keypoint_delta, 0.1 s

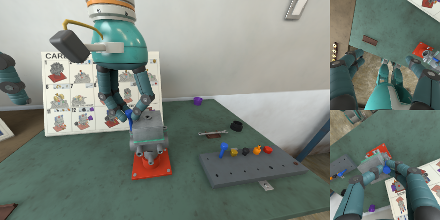R -71 113 195, 0 100 0, -95 0 30, 5, tips 0 -11 145, 12 10 146, -12 12 146. L -275 62 132, 1 100 1, 87 -1 49, 95, tips 0 56 146, 12 -55 147, -12 -56 147. Base. Head -9 29. Camera 283, 0 48 88, 100 0 0

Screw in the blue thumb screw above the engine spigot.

R499499500494500498506500502t500522488i500484492m500483492 L500500500t500500500i500500500m500500500 E501500
